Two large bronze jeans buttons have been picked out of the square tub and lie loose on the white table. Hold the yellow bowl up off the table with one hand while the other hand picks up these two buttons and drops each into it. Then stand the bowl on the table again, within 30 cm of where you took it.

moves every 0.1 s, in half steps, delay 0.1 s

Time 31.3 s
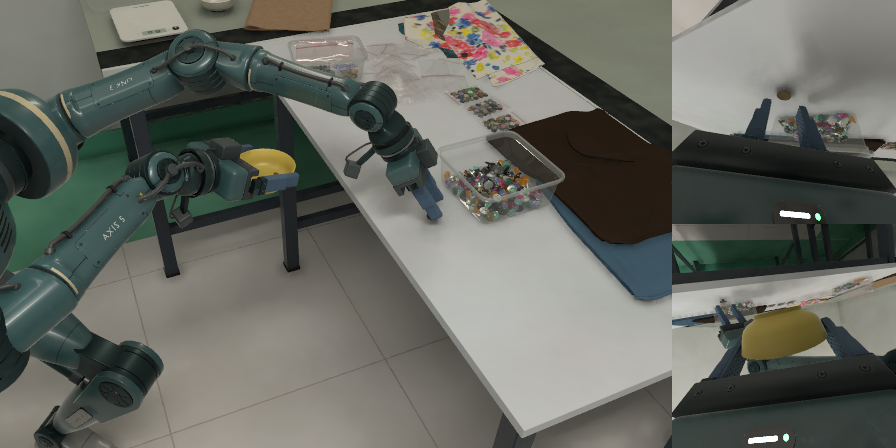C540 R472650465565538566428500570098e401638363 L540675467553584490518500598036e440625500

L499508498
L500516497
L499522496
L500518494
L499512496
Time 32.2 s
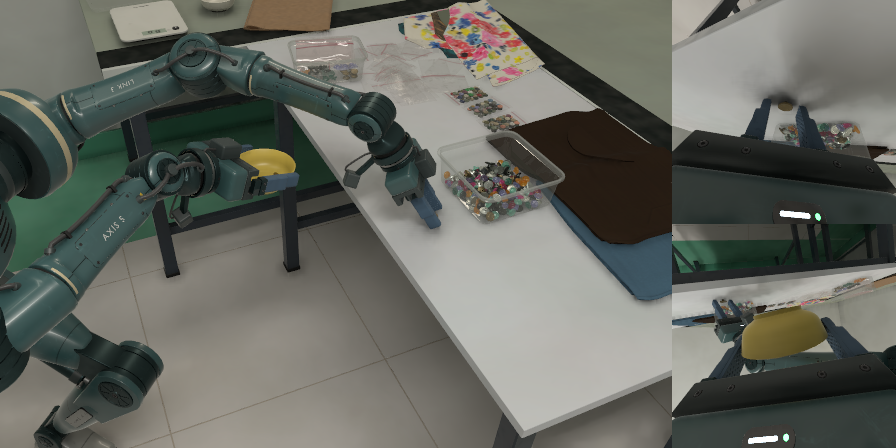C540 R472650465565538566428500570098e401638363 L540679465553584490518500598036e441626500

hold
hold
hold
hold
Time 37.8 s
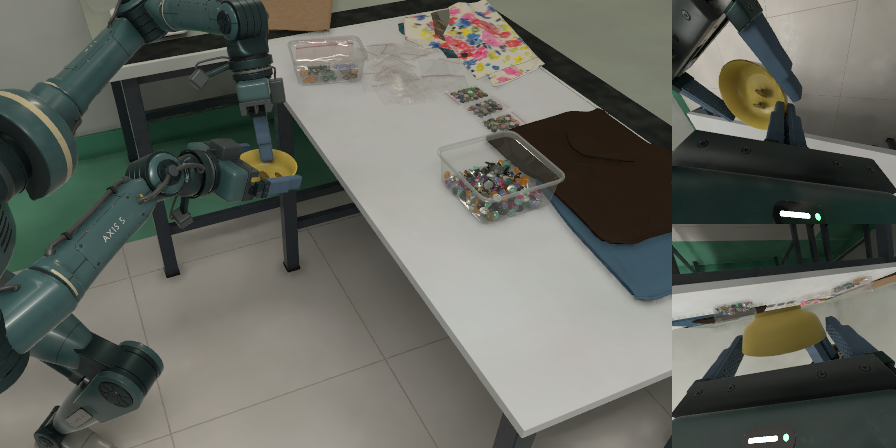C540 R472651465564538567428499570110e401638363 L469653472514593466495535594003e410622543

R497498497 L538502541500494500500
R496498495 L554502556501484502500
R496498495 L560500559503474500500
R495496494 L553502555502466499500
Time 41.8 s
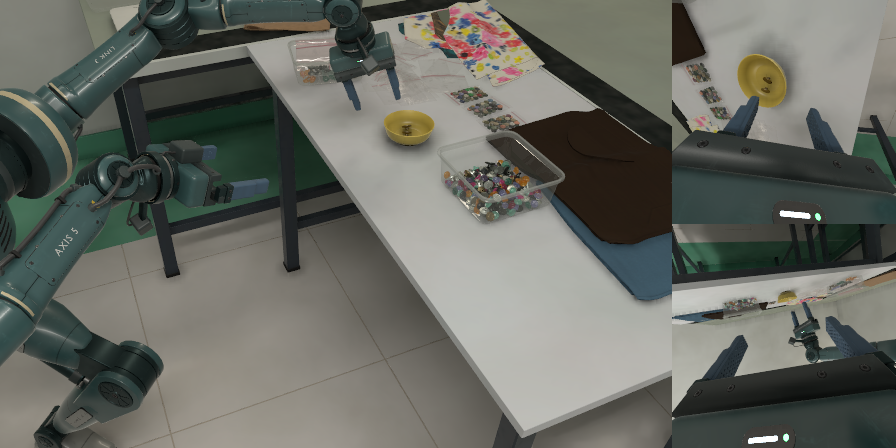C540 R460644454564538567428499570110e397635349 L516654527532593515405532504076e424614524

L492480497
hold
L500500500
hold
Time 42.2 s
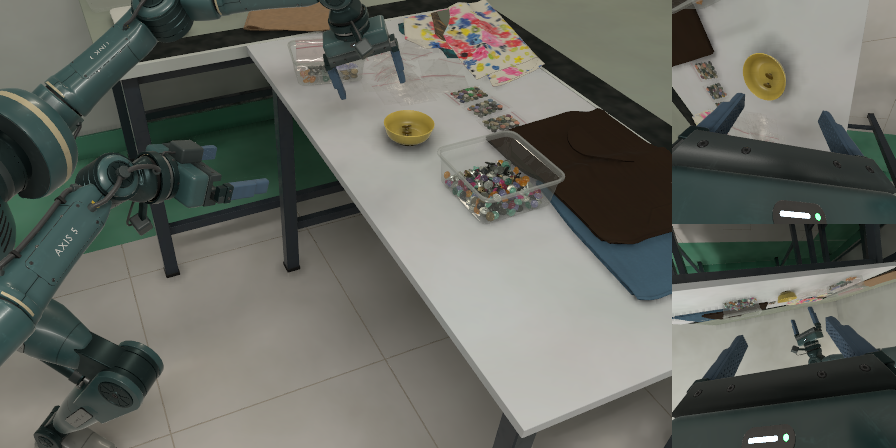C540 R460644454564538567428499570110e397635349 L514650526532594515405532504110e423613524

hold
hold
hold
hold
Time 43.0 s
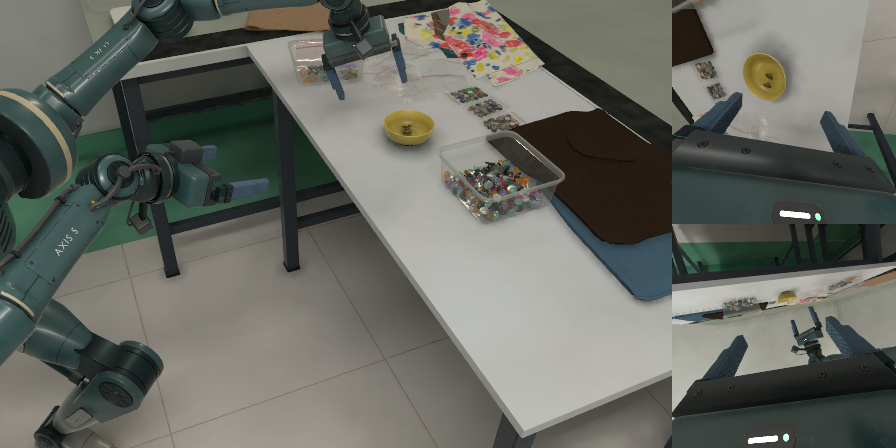C540 R460644454564538567428499570110e396635349 L515650526532594515405532504110e423613524

done
